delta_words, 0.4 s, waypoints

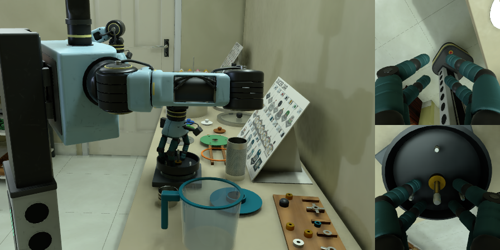R -35 457 1077, -6 100 4, -50 0 -87, 43, tips 19 -30 131, 19 29 131, -19 25 131, -19 -25 131. L -271 306 1442, 0 100 0, 87 0 -50, 21, tips 18 19 131, 19 -19 131, -19 -19 131, -19 19 131. Base. Camera 521, 1 31 95, 100 -2 0

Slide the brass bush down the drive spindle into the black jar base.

R down 1 tipaway 0 close 24t500511498i500484496m500486496r500514496 L right 0 tipaway 0 open 55t500536501i500462501m500462501r500537501 B500500500
